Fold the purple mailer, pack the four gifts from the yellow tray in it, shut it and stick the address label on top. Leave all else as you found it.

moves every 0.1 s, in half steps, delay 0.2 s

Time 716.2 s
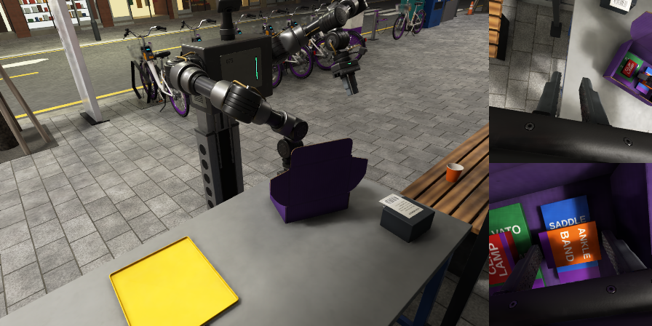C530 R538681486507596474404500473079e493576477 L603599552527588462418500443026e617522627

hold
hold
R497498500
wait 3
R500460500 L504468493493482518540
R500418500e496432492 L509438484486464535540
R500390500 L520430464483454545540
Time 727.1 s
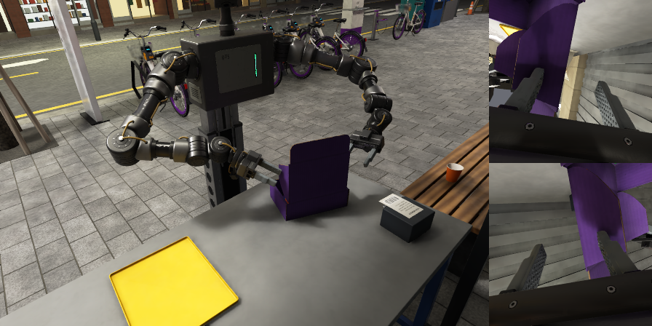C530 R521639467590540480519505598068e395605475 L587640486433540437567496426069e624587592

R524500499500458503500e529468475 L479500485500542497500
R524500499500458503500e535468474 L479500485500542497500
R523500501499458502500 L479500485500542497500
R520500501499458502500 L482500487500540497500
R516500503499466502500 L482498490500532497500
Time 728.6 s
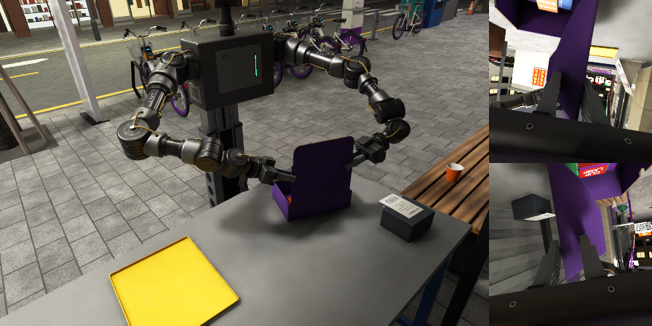C530 R532640468587543523473504596016e411596466 L576639481413542475526496404015e607580560

R508498494498502499492 L498500490500498500486
hold
hold
hold
R501500514488500495500 L495502506487498497500
R498502524478500492500 L491504516477498493500
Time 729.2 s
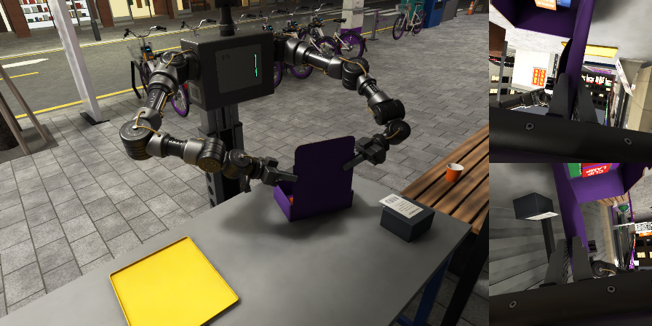C530 R534640467588543522473505596007e412596466 L576639479413542475526496404008e605580558

R497504531471500491500 L489506525468498491500
R496504533471500491500 L491506526470498493500
R495506530469500490500 L489508525470498493500
R497508529469500490500 L491510524470498493500
R495510530469500490500 L491510524468498491500
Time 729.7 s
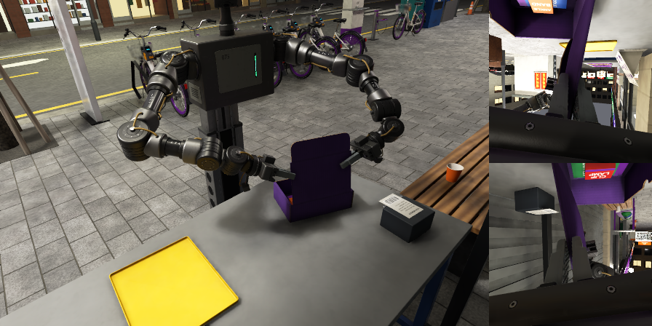C530 R532640472590542514474524594007e408599468 L575640484415541467525476406008e615580570

R495512530471500491500 L491512524470498493500
R495514530471500491500e490520512 L491514524470498493500
R495514527471500491500 L491516524470498493500e518516544
R495516527469500490500 L492516522468498494500e513520540
R497518526469500490500 L490518521468498494500
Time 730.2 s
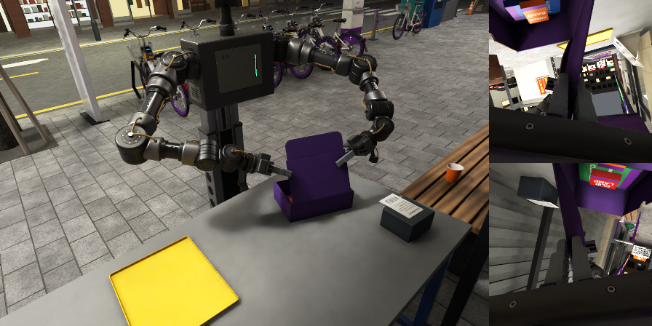C530 R531643478593537504477548585007e404603471 L573643490418538457522452415008e621583582

R497518526471500491500 L492518519470498493500
R497520526471500491500 L492520519470498493500
R498520524471500491500 L492520519471498494500
R496520523471500491519 L493520518471498494500
R497518519481500495500 L494514510481498497500
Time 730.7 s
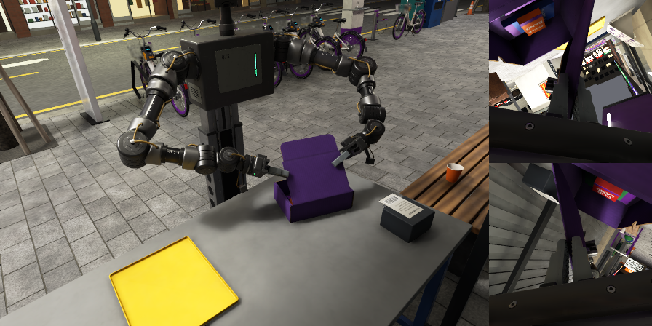C530 R529647483595531496481569570007e402611476 L571647495420531448518431430008e623588590

R496514515
R481502510498500499500
R461490509
R442478506
R437470507497498500474 L499502502497500503500
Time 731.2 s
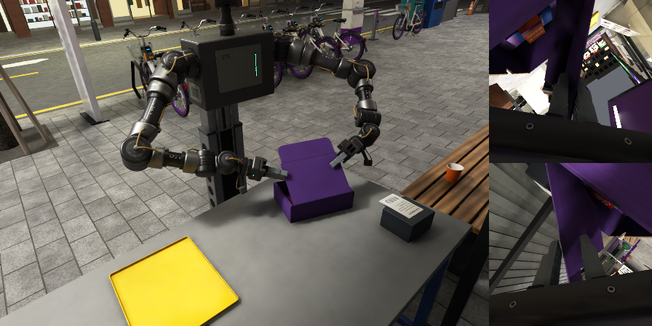C530 R527650487596527493483577562026e399614480 L571649497422528445517424438008e623590592

R447450513487492510500 L497504503494500500500
R468432523472486521500 L498508506490500499500
R497424537460480529500 L498510509486500498500
R520434548456478534500e566428438 L498512509486500498500
R542450556455476535500 L499512507486500498500
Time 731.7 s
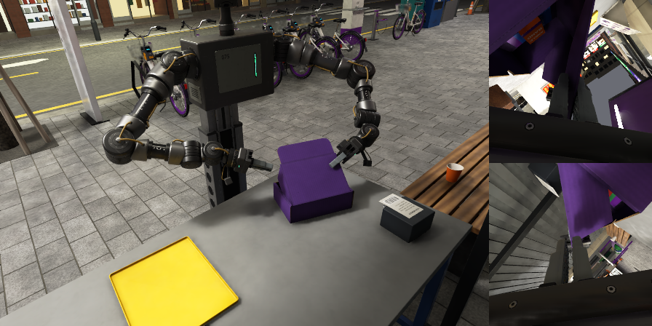C530 R515637492593537495470582548000e390602476 L570650498422526443515420442008e623592593

R555464559452476535500 L499510507487500500500
R564476557452476535500 L500506506492500501500
R570482554452476535500
R574490549452476535500 L502502501499500502500
R575496545451476537500e754328544
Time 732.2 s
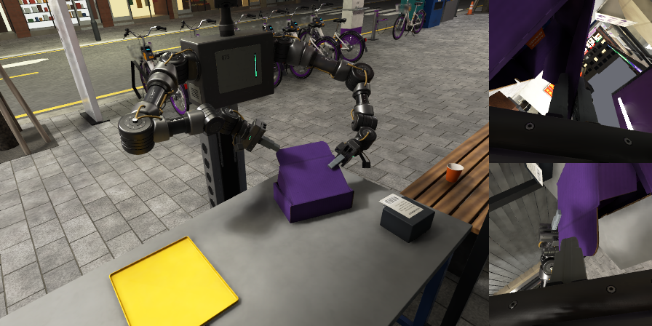C530 R528628505580560494440580507000e430580460 L570652499422523441514415448008e622595594

R578502537451478537500e734346580
R582506530451478537500 L500500500
R583514526451478537500
R584516521455478535500
R590520521464484527500
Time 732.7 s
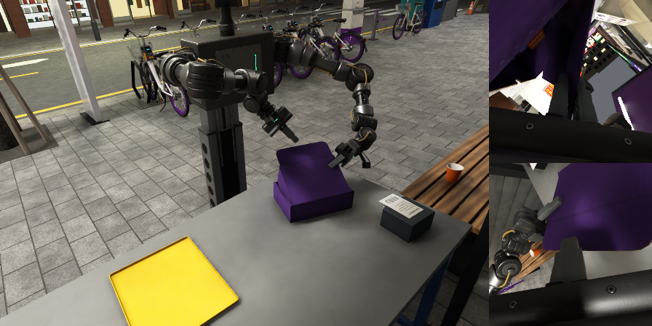C530 R548629513561576480422553466000e481550476 L570652499422523441514415449008e622595594

R590520518476488519500
R561516512
R526506506
hold
hold
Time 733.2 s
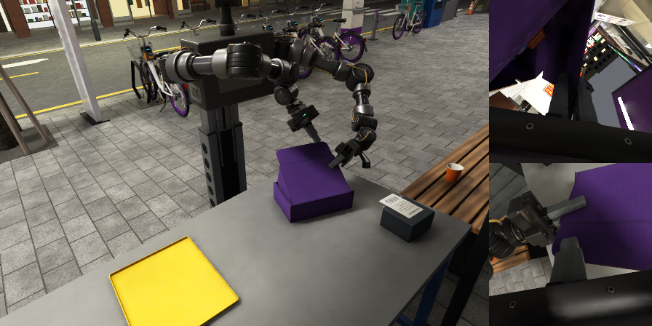C530 R564633517552580471420534451000e498549492 L570652499422523441514415449008e622595594

hold
R514512509500498500500
R523522517
R519528521
R504528519e516512519
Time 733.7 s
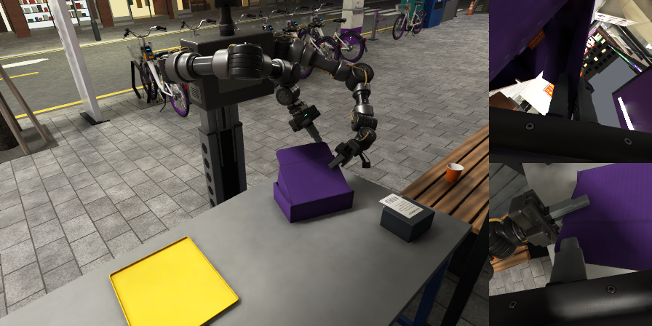C530 R565634517552580471420534451000e499551493 L570652499422523441514415449008e622595594

R495532519e514518514
R493538518
R496550515
R496560507
R501562496
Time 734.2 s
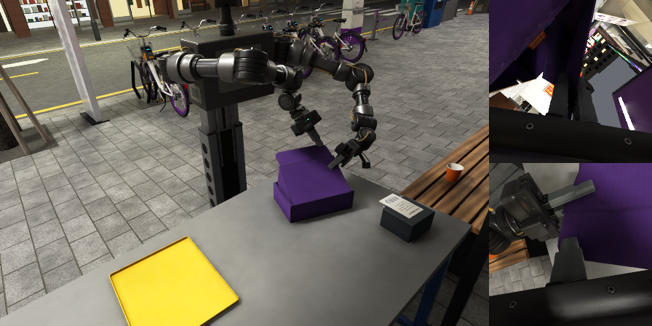C530 R566642522552580471420534450000e503556496 L570653500423523441513415449008e622595594

R503558487
R504550480
R507542477
R508536472
R506530471
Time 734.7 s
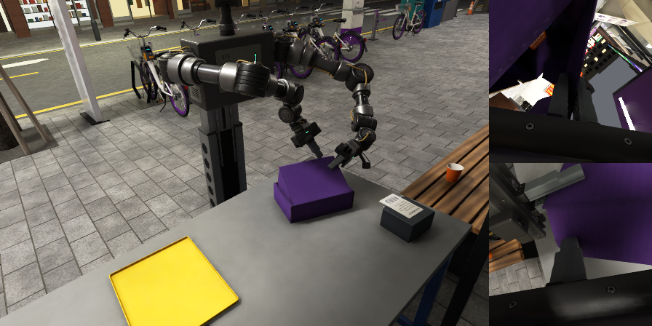C530 R567653519553580471420534450000e502566494 L570653500423523441513415449008e622595594

R507524470
R506518474
R503516484 L498504506492502501500
R498516496 L497512510484502497500
R497518503e495526496 L497518513478500495500
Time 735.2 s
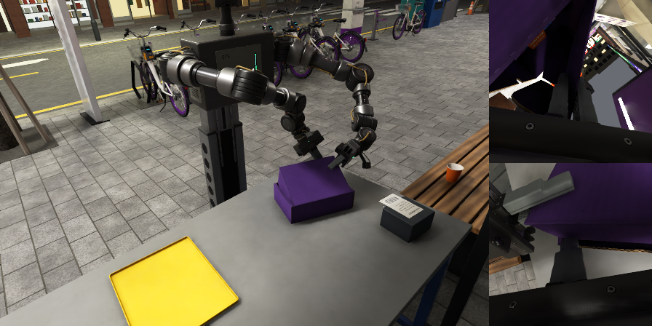C530 R569659514553580471420534450000e499569492 L570653499423523441513414450008e622595594

R496514505e493532496 L497522513478500495500
R496512505 L497524513478500495500
R496510505 L495524512480502496500
L497518510486502498500
R500500500 L496512507493500499500
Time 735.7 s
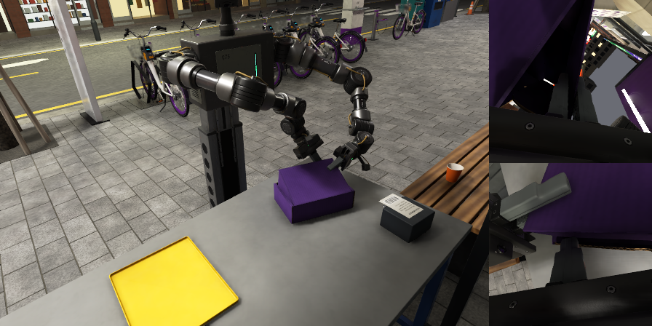C530 R568662515552581472420534450000e499574492 L570656501424516438509407464008e620601596

hold
hold
R503496497498500499500
L498506506
R491484498
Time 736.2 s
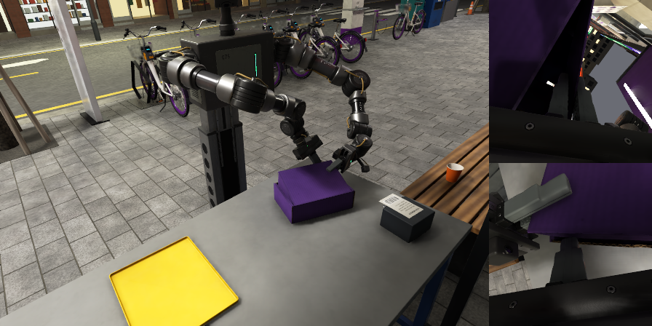C530 R568663516552581472420534450000e499575492 L570657501424514437508405469008e620602596

R472458502
R454440495
R443436484
R443446465
R447456448
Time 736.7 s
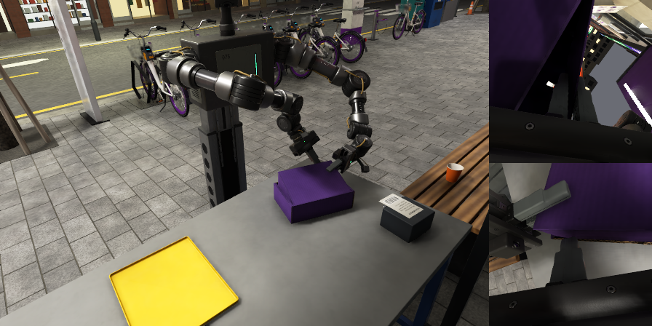C530 R561654515552580471420534450000e496569488 L569658502424514437508405469008e620603597

R458480435e443474447
R471510429
R485528440
R493528468
R497518495 L507504504499500502514
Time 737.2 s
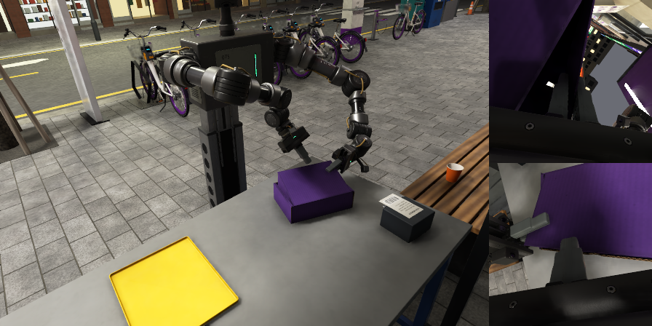C530 R552651503552580471420534450000e483565477 L569658502424515437508405469008e620603597

R499510504 L522510508494498500500
L534512513492498501500
L539506512
L547500513
L560498516
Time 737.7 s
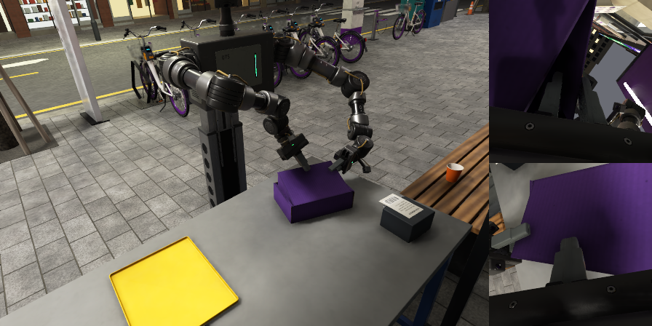C530 R551654501552580471420534450000e482567476 L573660503424512436508404472022e619605599

L574492521
L586480523
L574476515
L543484508
hold
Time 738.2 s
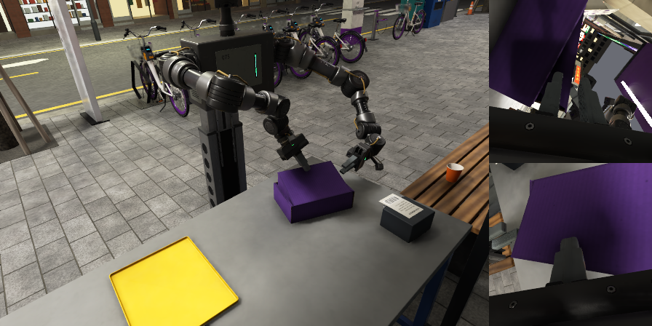C530 R551654501552580471420534450000e482567476 L590657507424512436508404472022e621603603

hold
hold
hold
R499512504500498500500 L504462495504478495504e526454535
R498524509 L510426488508454491500e544418569
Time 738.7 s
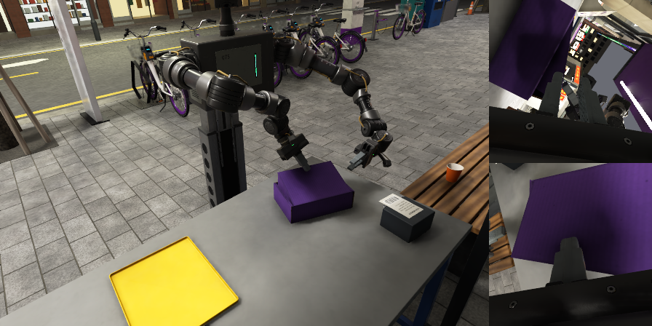C530 R551654501552580471420534450000e482567476 L593656508424512436508404472022e621603603

R497534510500498500500 L529410475509440486500
R497540510 L544422461509438486500
R498538506 L561440447510440488500
R497536503 L570458439510438488500
R499526502 L575486435510438488500
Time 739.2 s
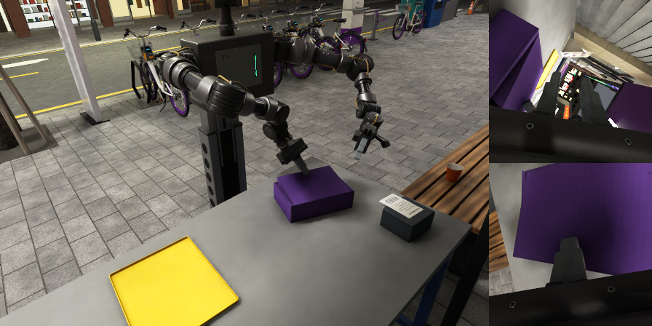C530 R551661503553580472421534449000e482574477 L600639500459523411512405470026e629587615

R496514499 L572516443509438486500
R478480495 L559550455509438486500e483538446
R455448488500500500540 L538574474507442488500e475552445
R427438481500500500500 L517560489506460492500e480542462
R407454477
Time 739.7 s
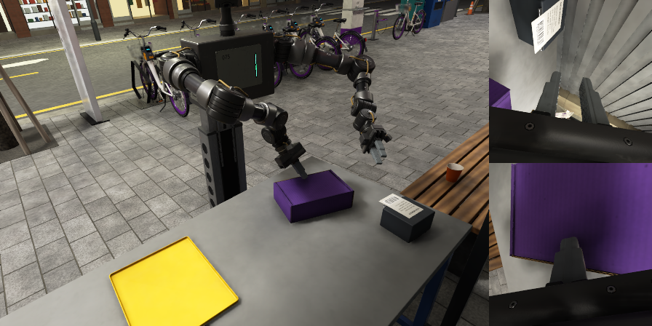C530 R545659502553580472421534449002e479573475 L615646488513532406518406471026e627591606

R396468475e431464458 L503504500501494498500
R393472475
R394474473 L498502499
R393474472
R393474472
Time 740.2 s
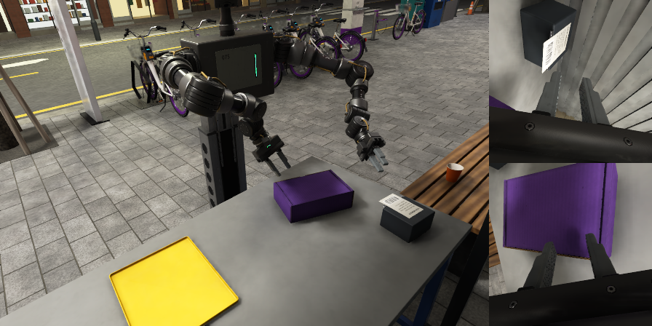C530 R523651497553580472421534449040e462565465 L616648488517532407518406471026e625594604

R397476476
R432484484
R471494494
hold
hold
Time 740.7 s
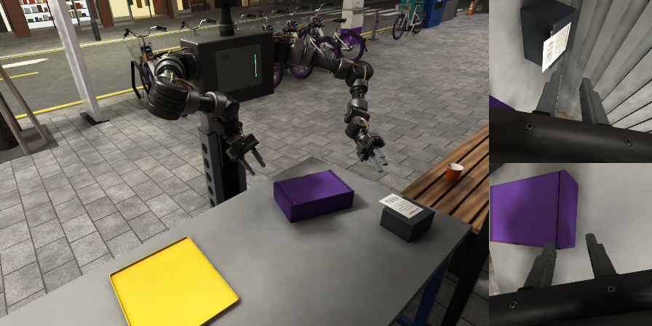C530 R504647493553580472421534449040e441563460 L615648488517532407518406471026e625595604

hold
hold
L497498500
R497500497 L497498500
hold
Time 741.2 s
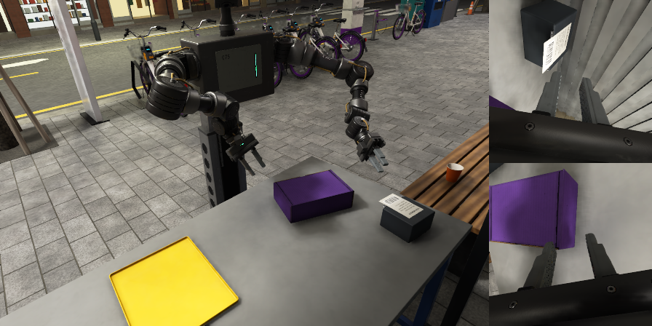C530 R504647493553580472421534449040e442563460 L616648488517532407518406471026e625595604

hold
hold
L492532488488500493500
L488564474476500485500
R500500500 L485588461468498479500
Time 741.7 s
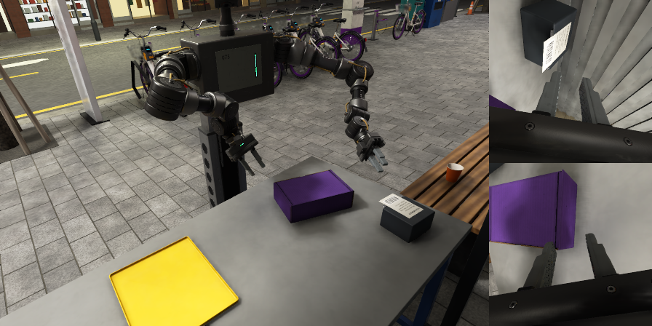C530 R504647492553580472421534449040e441563460 L615651486518528406516405475026e624596603

L493578452468498479500
L499558439476498485500
L507536427486498491500
L511518431
L511510444498500499500
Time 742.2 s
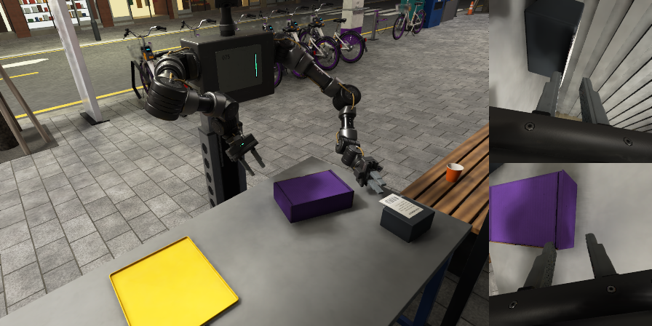C530 R504647492553580472421534449040e441563460 L614665472521507402505400493026e606619588

L509506468
L504500485
L501500498
L500498500500500500474
hold
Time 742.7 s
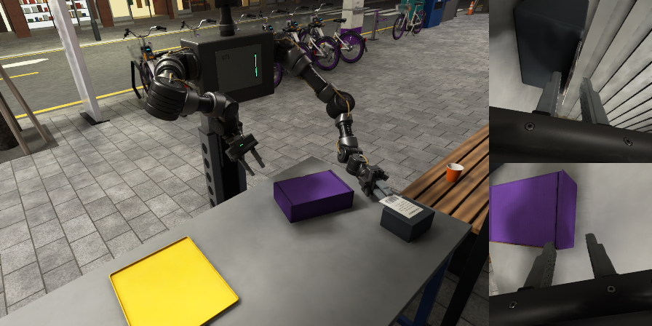C530 R504647492553580472421534449040e441563460 L616666466521507402504400494026e600621582

L500500500
hold
hold
hold
hold
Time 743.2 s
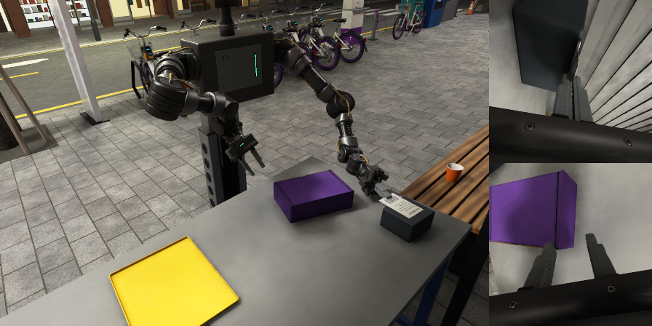C530 R504647492553580472421534449040e441563460 L616666466521507402504400494000e600621582

hold
hold
hold
L500502500
hold
hold
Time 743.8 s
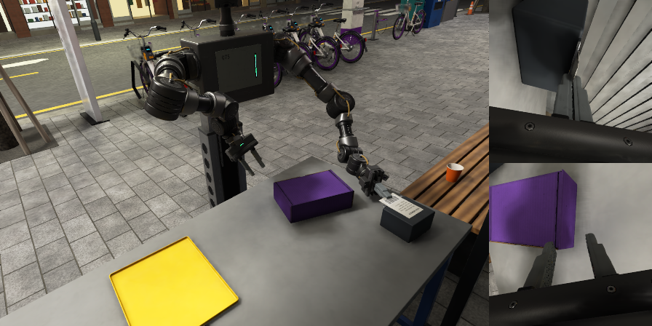C530 R504647492553580472421534449040e441563460 L616666466521507402504400494000e600621581

hold
L502492501
L503480500e520478501
L504460495507500504500
L504444493514500509500
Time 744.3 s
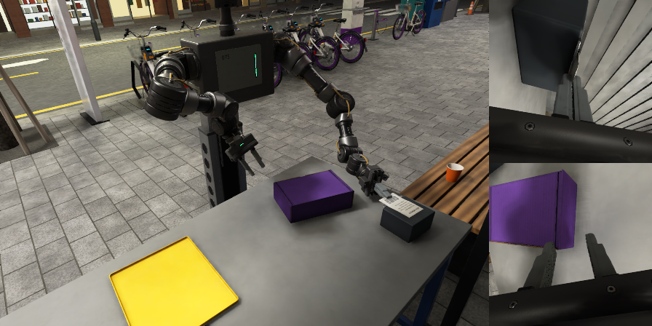C530 R504647492553580472421534449040e441563460 L616665467521507402504400494000e601620582

L504424495521500515500
L500412500526500516500
L485406508521504512500
L465410517515508507500
L435434531512512505500e536442528
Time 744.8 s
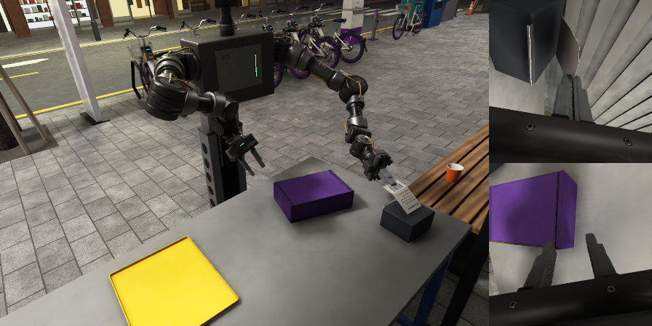C530 R504647492553580472421534449040e441563460 L616648466519524405514403479000e617601587

L411460540509512505500e525462526
L395482547509514505500e514480520
Re502494501 L391492549509512505500e509494518
L389492548509512505500e504498511
L389498551509512505500e500504506
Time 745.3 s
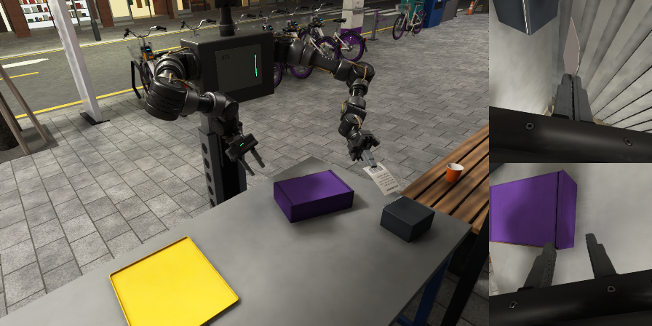C530 R504647492553580472421534449040e441563460 L595638476509532406515406469000e623593593

L391500549507512504500e499508502
L391502549507512504500
L389502548509514505500
L392504547509512505500
L397520544509512505500e481528482
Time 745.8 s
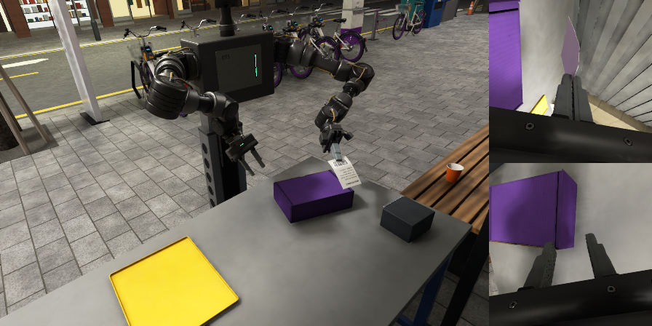C530 R504647492553580472421534449040e441562460 L569638489499539408514409461000e622595593

L408534538509512505500
L444528523
L477514509
hold
hold
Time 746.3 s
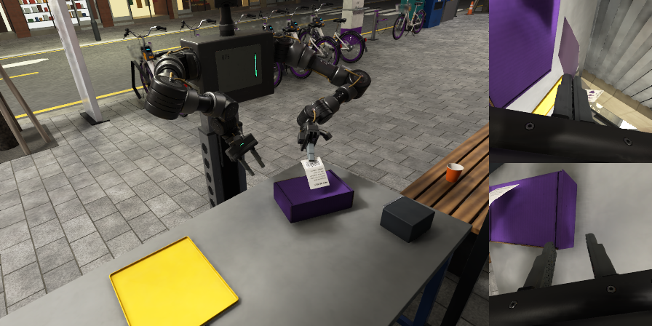C530 R504647492553580472421534449040e441562460 L552642496491544411514412455000e618601590

hold
L500528500
L500556503
L498564509
L497550513
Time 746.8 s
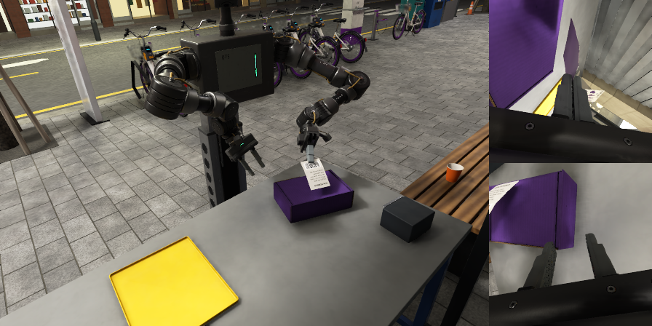C530 R504647492553580472421534449040e441562460 L552647496491544411514412455000e616605591

L496540517
L495536519e490524512
L493532518
L494530513
L497528510
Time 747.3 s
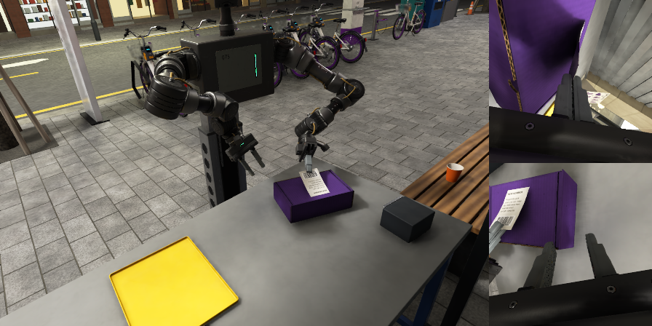C530 R504647492553580472421534449040e441562460 L551658500491544411514412455000e613612594

L499524507500500500514
L499514504
hold
hold
hold
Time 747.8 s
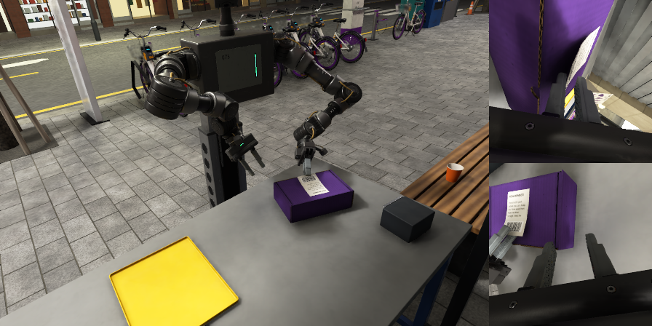C530 R504647492553580472421534449040e441562460 L551662502491544411514412455014e612615596

hold
L497498513
L491494526
L486490541
L486484541501500498486
L494472513510502495500
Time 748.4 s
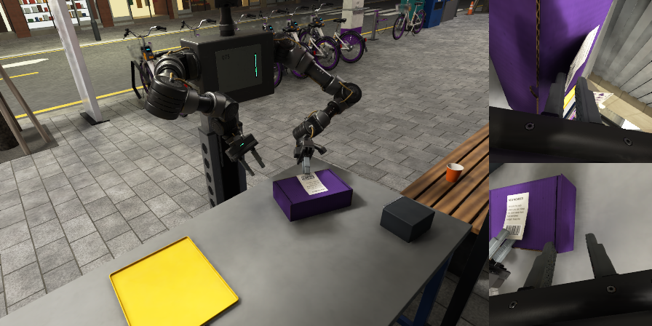C530 R504647492553580472421534449040e441562460 L549661507491544411514412455014e612617599

L505462473516504493500e531426445
L519478435520506488500e531396408
L528506414523506485500
L533524405527504484500
L535524406527502484500
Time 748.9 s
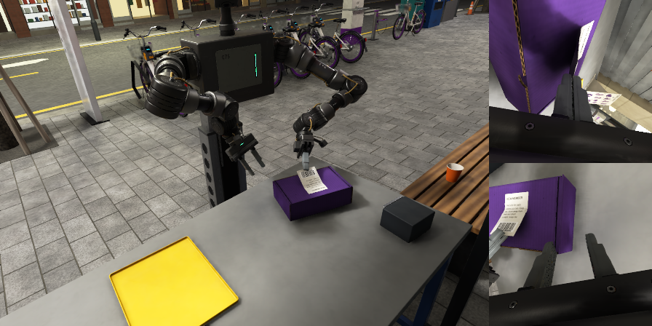C530 R504647492553580472421534449040e441562460 L551658496491556418505418443000e616603587

L533524408527502484500
L530530415526504485500
L518530445517502489500
L509530476e479496469
L503528500e489504488
